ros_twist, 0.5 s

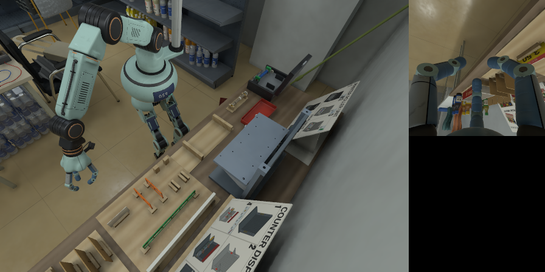R 352 -579 120, 21 -31 -93, 97 14 17, 40, tips 0 -28 147, 24 14 146, -24 14 147. Base. Camera 872 -450 898, -40 41 -82, 65 75 5

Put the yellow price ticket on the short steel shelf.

twist: {linear: {x: -0.001, y: -0.002, z: -0.042}, angular: {x: -0.01, y: 0.01, z: 0.01}}
gripper: {position: 0.040}
thumb: {thumb_x: 0.000, thumb_y: 0.000, thumb_z: 0.000}
index: {index_x: 0.000, index_y: 0.000, index_z: 0.000}
middle: {middle_x: 0.000, middle_y: 0.000, middle_z: 0.000}
cmd_vel: {linear: {x: 0.000, y: 0.000}, angular: {z: 0.000}}
